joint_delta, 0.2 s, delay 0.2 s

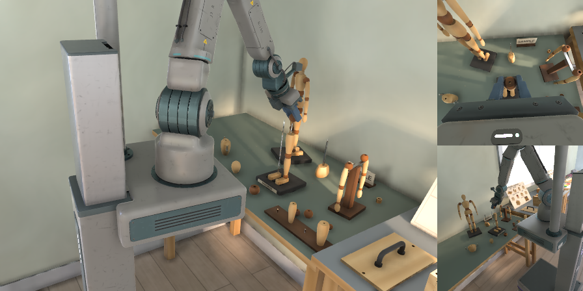R joints -52 21 -30 135 8 -9 10, 509 167 267, 60 8 -79, 15 -99 1, 27. Torso joints 583. Base. Camera -261 -812 703, 41 81 -41, 90 -44 4

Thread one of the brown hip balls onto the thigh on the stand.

R513515516501497484508495 B500500500
